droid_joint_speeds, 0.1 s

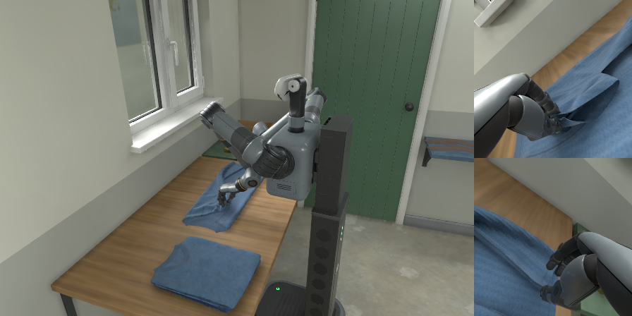R joints 15 111 -51 125 40 -25 74, 486 -424 80, -1 0 -100, 100 -10 -1, 26, tips 17 27 123, 26 69 125, 6 69 125, -15 70 121. L joints 120 16 -120 128 -129 77 -24, 374 30 54, 23 3 -97, -97 -9 -23, 0, tips 16 -39 124, 24 -53 125, 6 -52 126, -13 -48 121. Torso joints 632. Base. Camera -300 1208 895, 42 -81 -41, -90 -44 -3

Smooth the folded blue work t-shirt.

[0.03, -0.50, -0.01, -0.24, -0.06, -0.30, -0.13, 0.69, 0.000, 0.000, 0.000, 0.000, 0.000, 0.000, 0.000, 0.000, 0.000, 0.000, 0.000, 0.000, -0.06, -0.07, -0.02, -0.03, -0.04, 0.03, 0.05, 1.00, 0.000, 0.000, 0.000, 0.000, 0.000, 0.000, 0.000, 0.000, 0.000, 0.000, 0.000, 0.000, 0.000, 0.000, 0.000, 0.00]
